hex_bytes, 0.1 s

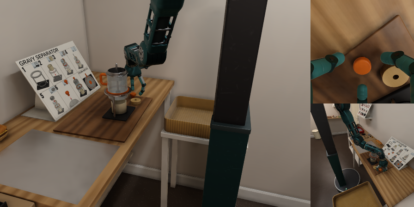R -114 541 1249, 0 100 0, 13 0 -99, 67, tips 0 -41 152, 37 21 152, -37 21 152. Base. Camera 589, 0 44 90, 100 -1 0

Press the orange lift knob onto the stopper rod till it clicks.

7FD80182E8008008009EF8007D180083A8218007D5820801800800800
